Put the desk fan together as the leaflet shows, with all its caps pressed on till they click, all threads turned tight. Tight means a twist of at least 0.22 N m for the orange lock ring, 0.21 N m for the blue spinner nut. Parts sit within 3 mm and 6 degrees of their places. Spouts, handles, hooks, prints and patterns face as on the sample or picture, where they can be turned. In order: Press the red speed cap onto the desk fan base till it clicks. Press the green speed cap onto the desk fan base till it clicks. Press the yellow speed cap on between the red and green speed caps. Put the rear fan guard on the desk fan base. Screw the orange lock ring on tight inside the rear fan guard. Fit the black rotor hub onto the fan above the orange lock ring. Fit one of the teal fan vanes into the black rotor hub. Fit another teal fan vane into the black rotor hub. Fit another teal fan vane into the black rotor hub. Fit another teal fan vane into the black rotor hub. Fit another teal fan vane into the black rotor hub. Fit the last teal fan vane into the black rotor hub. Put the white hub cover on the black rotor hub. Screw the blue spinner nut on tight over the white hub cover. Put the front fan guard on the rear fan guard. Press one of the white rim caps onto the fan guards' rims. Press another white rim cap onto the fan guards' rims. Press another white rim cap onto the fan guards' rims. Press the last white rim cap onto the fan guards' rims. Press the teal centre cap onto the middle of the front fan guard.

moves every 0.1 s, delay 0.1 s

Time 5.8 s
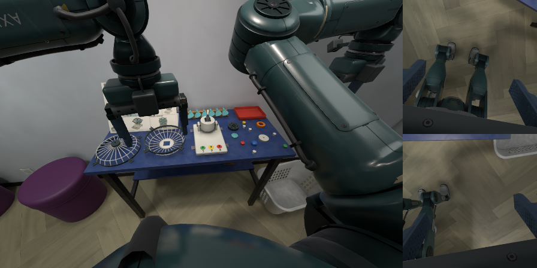C541 R594551338500600500595500532110e523506314 L476551305501600501595499532110e408508275 E482541

hold
R500497500 L500497500
R500490500e500491500 L500490500e500491500
R500482500e500482500 L500483500e500482500
R500480500e500479500 L500480500e500479500
R500483500e500481500 L500482499e499481500
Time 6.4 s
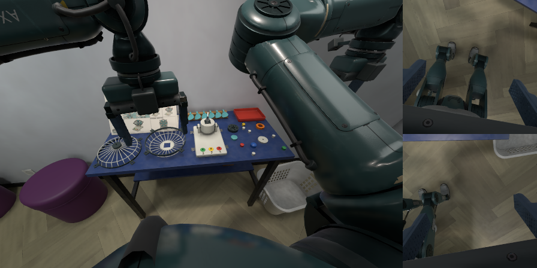C541 R594550338500600500595500532110e524507314 L476550305501600501595499532110e408509275 E482541

R500489500e500487501 L500488500e499487500
hold
hold
hold
hold
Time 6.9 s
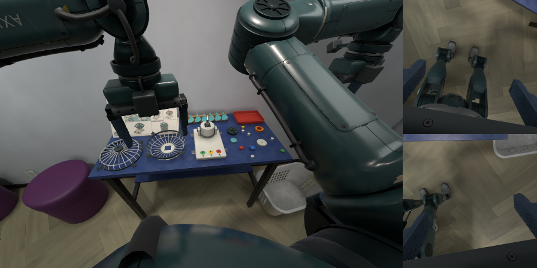C542 R594551338500600499595500532110e523507314 L476551305501600501595499532110e408508275 E482541

hold
L500500500 E507502
E528510
E553520
E569525
E562523
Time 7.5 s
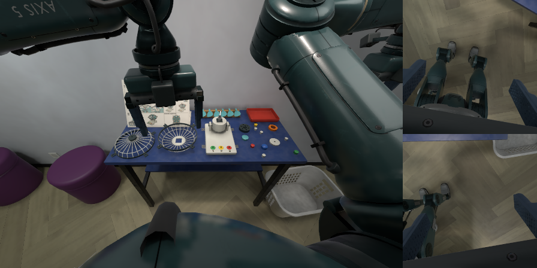C544 R608550325500600500598500519110e535505311 L487550308501600501598499519110e415507288 E490544

hold
hold
hold
hold
hold
hold
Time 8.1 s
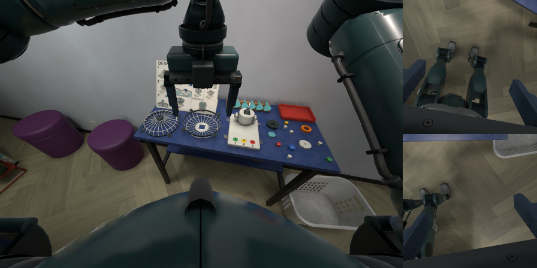C548 R623549305500600500600500501110e549504304 L501548310501600501600499501110e427506303 E500548

hold
L489503505
L476506511
L461509517
L451510521
L447512523
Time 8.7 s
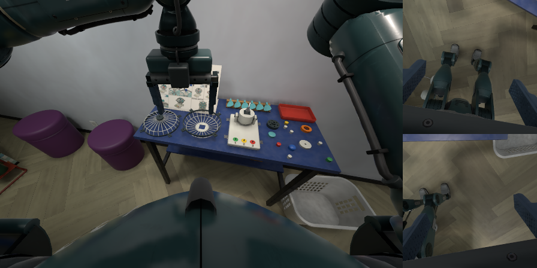C548 R623549305500600500600500501110e549504304 L488551315501600501600499501110e418509302 E500548

L446512523
L446512524e465513482
L446512524500500501500e467512480
L446513524e471513481
L446513524e475513482
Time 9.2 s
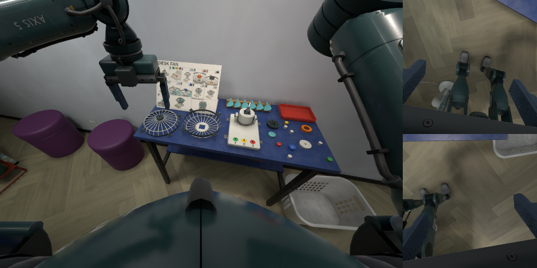C548 R623548305500600500600500501110e549504304 L458558329501600501600499501110e396518292 E500548

L446512524500500501500e479512483
L447512523e483510485
L452511521
L460509517
L471506513
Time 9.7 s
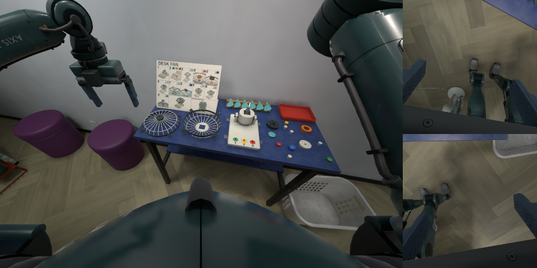C548 R623549305500600500600500501110e549504304 L429565341500600500600500501110e385525283 E500548

L481504509
L491503504
hold
L501499500499501500500
L501499500
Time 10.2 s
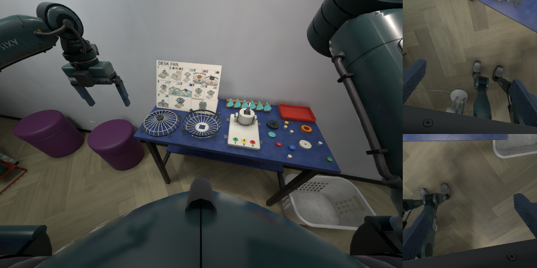C548 R623549305500600500600500501110e549504304 L422567344500600500600500501110e383526282 E500548

L500500500500500500500
L500500500
R501500499
R502500497499500499500
R504500495498499499500
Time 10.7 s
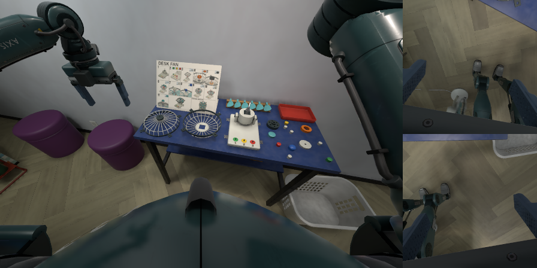C548 R624549305500600499600500501110e549504304 L422566344500600500600500500110e383526282 E500548

R506500492496499498500e504507503
R509500489495499497500e506511505
R511500487494498497500e507511505
R512499484493498497500e508511505
R513499480491497496500e509514506
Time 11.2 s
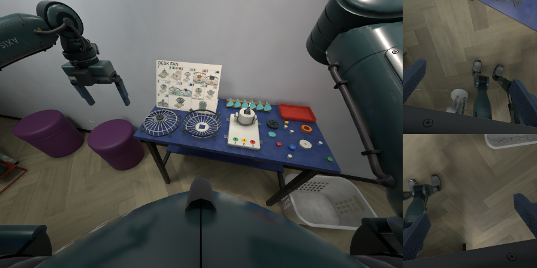C548 R628548299505599491600496504110e552507306 L422566344500600500600500500110e383526282 E500548

R514497478490497496500e509517507
R515495475488497495500e511519507
R515492473486496495500e512523507
R515489472485496495500e513524506
R514486471483496496500e514525505
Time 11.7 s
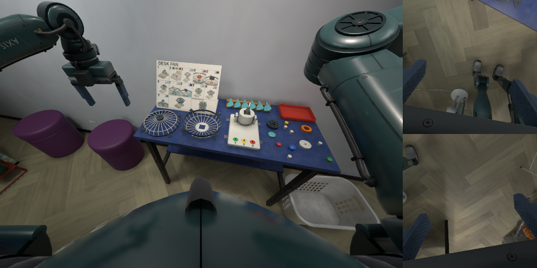C548 R636546286514594470599489512110e557518310 L422566344500600500600500500110e383526282 E500548

R512483470481496496500e516527504
R510479470479496496500e517531503
R507474472477496497500e516534502
R504470474476496498500e518534500
R500467477474497498500e518536497
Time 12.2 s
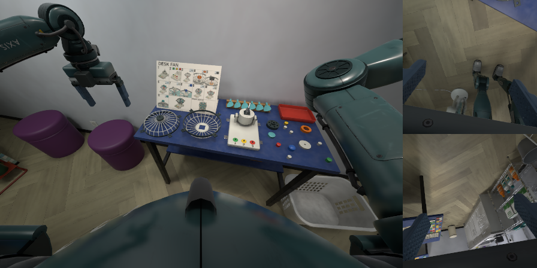C548 R642535270524574437596490525110e566534311 L422567344500600500600500500110e383527282 E500548

R495463483472498499500e518537495
R491459489470499500500e519537492
R486459495469500500500e521541488
R480459503468502501500e521540485
R474461513467504502500e522540481
